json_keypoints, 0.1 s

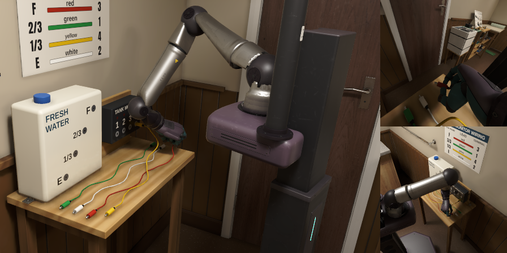R 429 -51 844, 26 -39 -88, -74 -67 8, 0, tips 18 36 105, 18 58 107, 7 44 63, -10 41 57, -21 41 51. Base. Camera -423 996 1420, 56 -75 -35, -78 -62 8
{"arm": {"points": [398.4, -3.6, 950.0, 436.5, -44.0, 843.1, 421.6, -57.3, 844.8], "thumb": [17.9, 36.3, 105.2], "index": [18.5, 57.8, 107.2], "middle": [6.6, 43.6, 63.2], "ring": [-9.6, 40.9, 57.1], "little": [-21.4, 40.8, 51.5]}, "base": [0.0, 0.0, 0.000]}

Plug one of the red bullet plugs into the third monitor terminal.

{"arm": {"points": [391.7, 10.6, 969.5, 434.2, -26.9, 863.2, 421.9, -43.0, 866.0], "thumb": [19.7, 47.6, 99.2], "index": [20.5, 45.8, 100.6], "middle": [6.6, 44.5, 62.6], "ring": [-10.6, 41.8, 56.7], "little": [-21.1, 40.8, 51.2]}}
